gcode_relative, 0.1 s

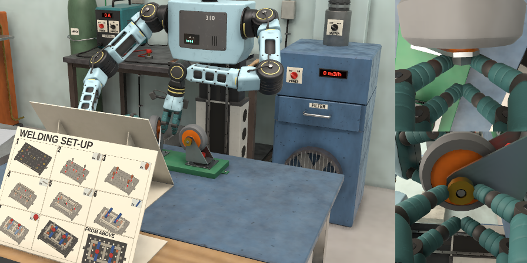R 387 -114 903, -38 93 -2, 11 3 -99, 22, tips 18 -19 131, 19 19 131, -19 6 127, -19 -7 127. L 377 -11 906, 4 -17 -99, -97 -25 0, 13, tips 19 15 131, 19 -14 130, -19 -4 130, -19 7 130. Base. Camera 1913 783 1495, -86 -38 -33, -41 91 1

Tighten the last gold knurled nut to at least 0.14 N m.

T1 G91 G1 X1.6 Y0.5 Z3.3 A-3.4 B11.4 C-0.4 S6.7
T2 G91 G1 X0.0 Y0.0 Z0.0 A0.0 B0.0 C0.0 S0.0
T2 M100 (index) 1.0 0.1 -0.1
